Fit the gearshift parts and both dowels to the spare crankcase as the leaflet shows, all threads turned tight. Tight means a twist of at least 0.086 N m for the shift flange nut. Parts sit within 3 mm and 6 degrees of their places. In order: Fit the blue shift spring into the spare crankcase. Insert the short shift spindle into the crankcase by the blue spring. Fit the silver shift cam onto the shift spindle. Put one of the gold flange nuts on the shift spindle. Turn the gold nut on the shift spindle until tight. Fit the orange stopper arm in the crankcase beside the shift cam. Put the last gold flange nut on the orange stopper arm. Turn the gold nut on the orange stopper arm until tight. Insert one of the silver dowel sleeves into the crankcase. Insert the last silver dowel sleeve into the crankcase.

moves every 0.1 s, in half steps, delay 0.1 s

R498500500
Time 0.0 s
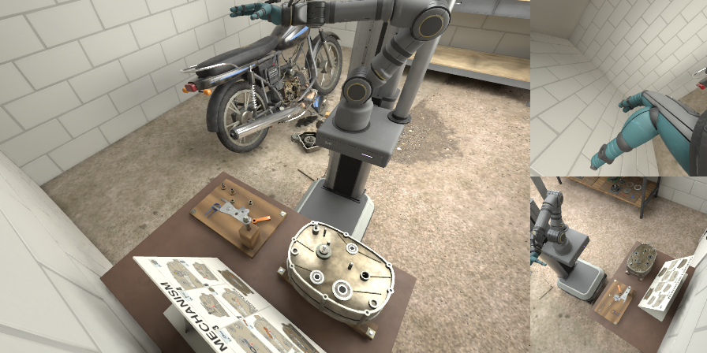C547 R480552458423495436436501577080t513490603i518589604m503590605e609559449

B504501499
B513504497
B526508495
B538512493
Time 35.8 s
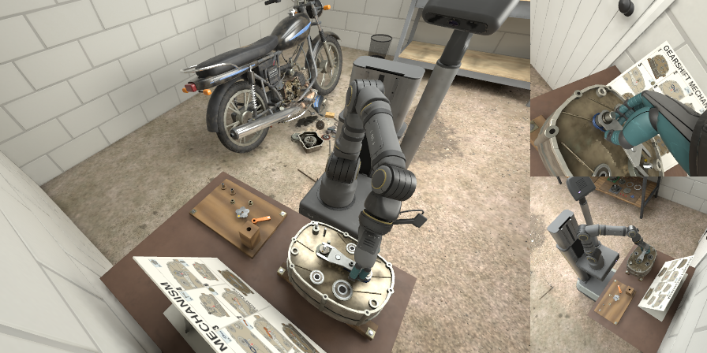C547 R546644310497600502449500414018t513524604i518554605m504554605e563594411

R498498500
Rt502522492i499485495m500492497
Rt501515495
Rt501509497i499491497m500496498
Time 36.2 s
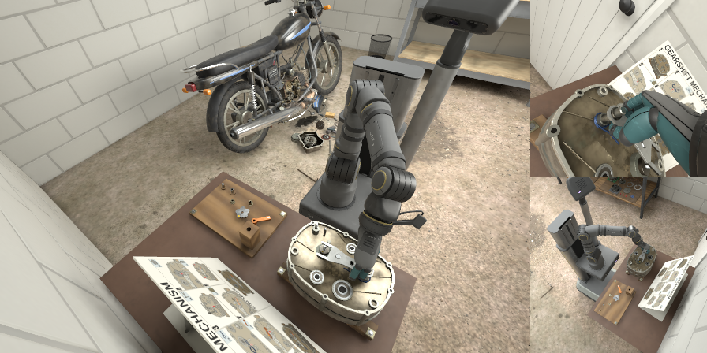C547 R546644310497600502449501414000t513537600i518546603m504547603e563594411

Ri499490496m500495498
Rt501510496i499489496
Rt502511496i500489496
R498498502
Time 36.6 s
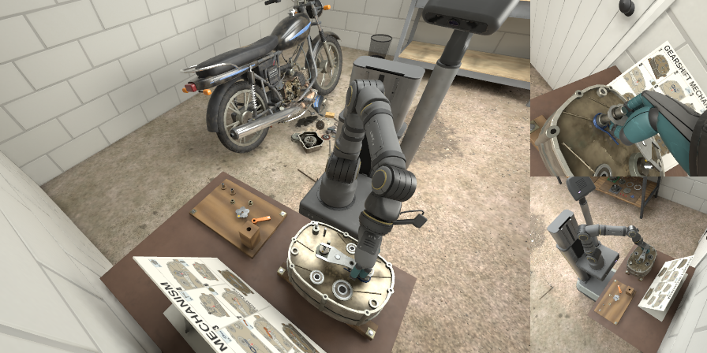C547 R546644310498600502449501414000t512536601i516546603m504546603e563594411

Rt501510497i500491497m500497499
R498500502500498500500t501504499i499497499m500499500
R498500500t500501500i499500500m500500499
Rt500500499i499501499m500501499
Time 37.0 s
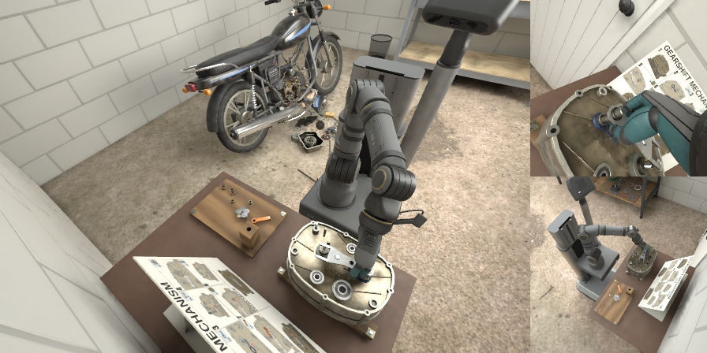C547 R546644310498600502449501414000t512535602i517546603m504546603e563594411

Rt500502499i500498499m500499499
R498498500500498500500t500501499i500499500m500499500
Rt500499500i500501500m500501500
Rt500490501i500510501m500510501
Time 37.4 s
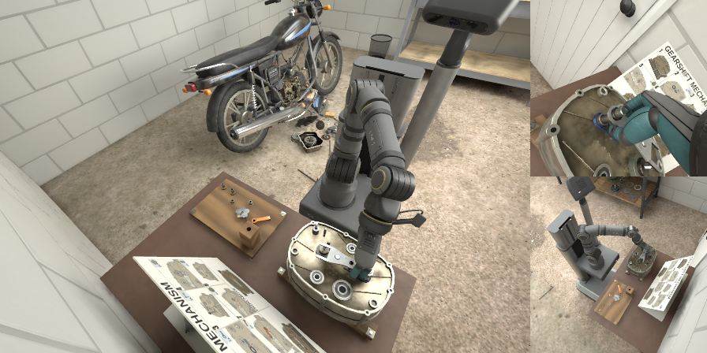C547 R546644310497600502450501413002t512533602i516548604m504548603e563594411

R498498500500498500500t501493502i501506501m500507501
Rt501487502i501510501m500512501
Rt501488502i501509501m500510501
R500500500500498500500m500507501
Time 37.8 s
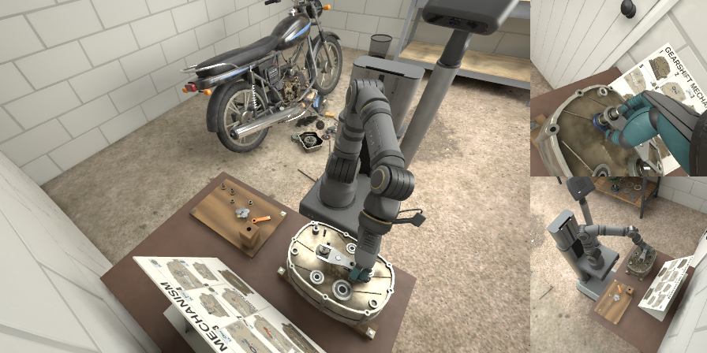C547 R546644310497600502451501413026t513521604i517559605m504560605e563594411

hold
R498492502498504500500i500502500
R496484501498512498500
R496478501497514496500
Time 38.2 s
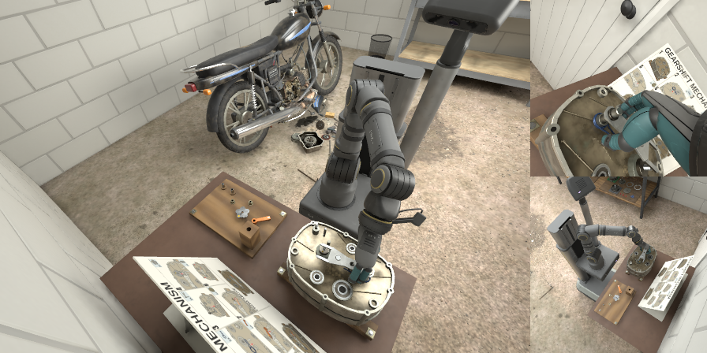C547 R546644310497600502450500413035t513516605i518563605m504563605e563594412

R496478499497512496500
R496484499
hold
hold
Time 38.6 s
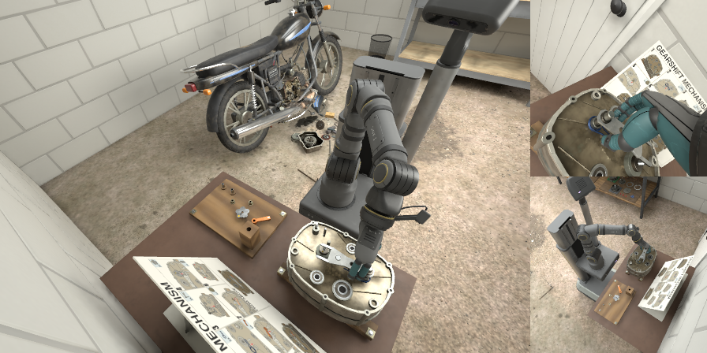C547 R545640310499600500445500417035t513515605i518563605m504563605e564594412

hold
R498500500500494498500
R498500500498488498500
R496500498498484498500
R498500498498484500500
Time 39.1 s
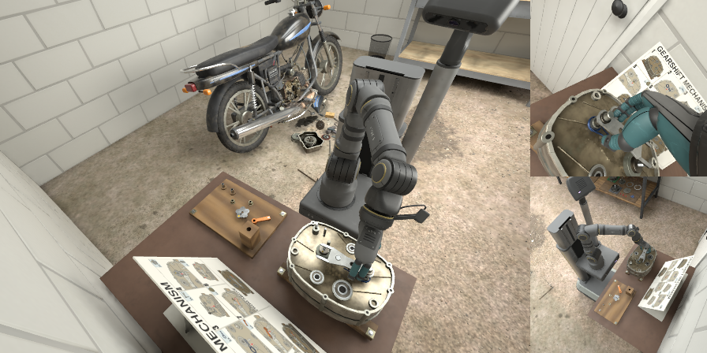C547 R545640310500600500448500414035t513515605i518563605m504563605e563594412

hold
R498500500500494500500
hold
Rt500504500i500498500m500497500
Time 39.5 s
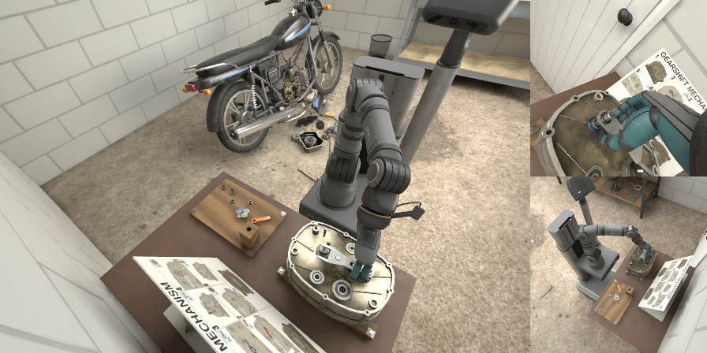C547 R545640310500600499453499412035t513515605i518563605m504563605e563594413

Rt500509500i500492500m500492500
Rt500512500i500489500m500488500
Rt500502499i500496500m500497500
Rt500507498i500497499m500499499
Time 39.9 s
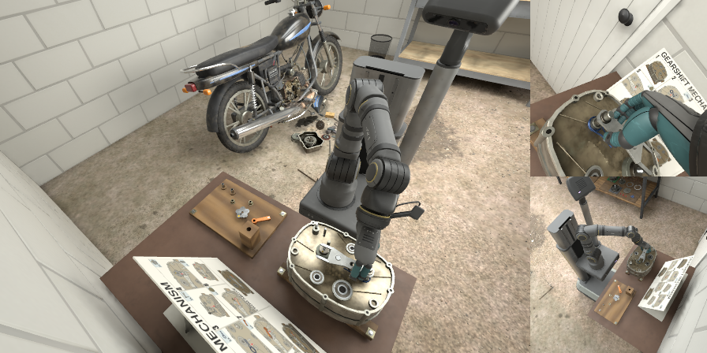C547 R545640310500600499454500411021t513523605i518556606m504556606e563594413

Rt501516494i500493497m500497497
Rt502524492i500487496m500493497
Ri499487496
Ri499486495m500492497
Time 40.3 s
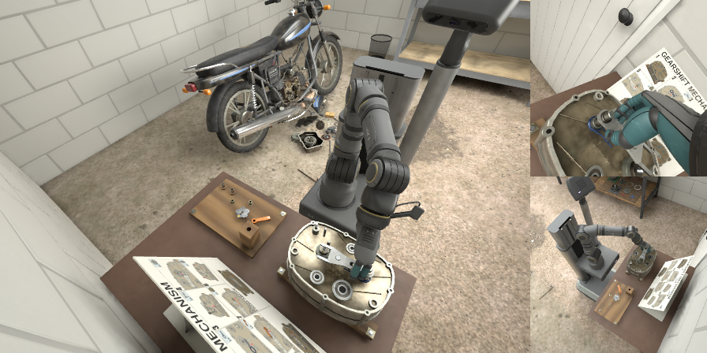C547 R545640310500600499454500411019t513525604i518556605m504557605e563594413

Rm500491497
hold
hold
hold
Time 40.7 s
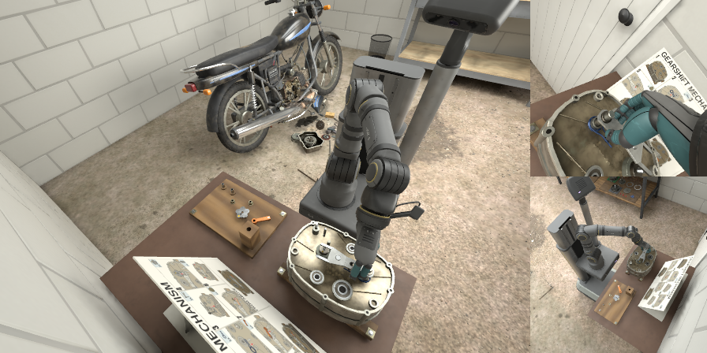C547 R545640310500600499454500411018t513525604i517556605m503556605e563594413

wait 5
R500496500500506500500
R500494500502510500500
R500494500502516500500
R500496500500518500500
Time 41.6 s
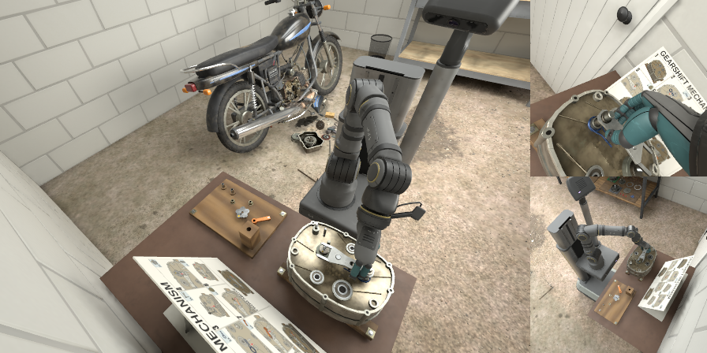C547 R545640310500600500451500413018t513525604i517556605m503556605e563594412

R500498502500518500500
R500498502500516500500
hold
hold
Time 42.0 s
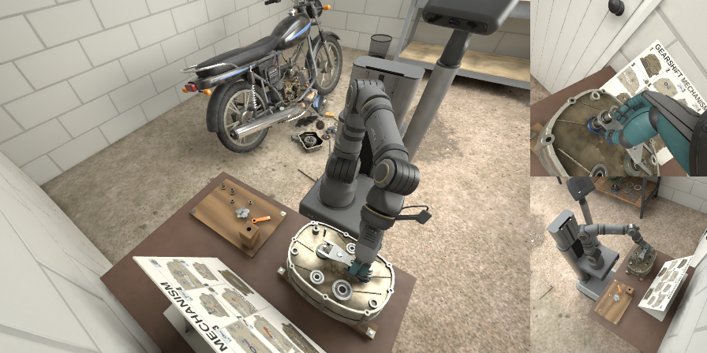C547 R546640310500600500442500418018t512525604i517556605m503556605e564594411

hold
R498500500
R498504500500502500500
R498508500
R500510500
